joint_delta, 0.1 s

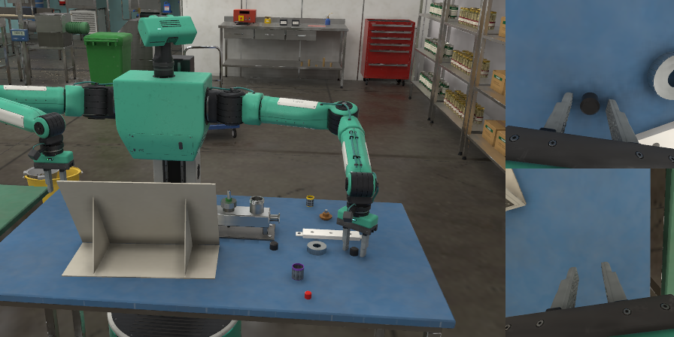R joints 105 65 -105 132 -87 84 -113, 422 -271 971, 0 1 -100, 0 -100 -1, 33. L joints 89 81 -105 80 93 -74 -37, 512 671 857, 0 0 -100, -58 -81 0, 48. Torso joints 613. Base. Camera 1963 462 1634, -94 -7 -34, -8 100 2

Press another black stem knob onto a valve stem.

L498499500499500503499500
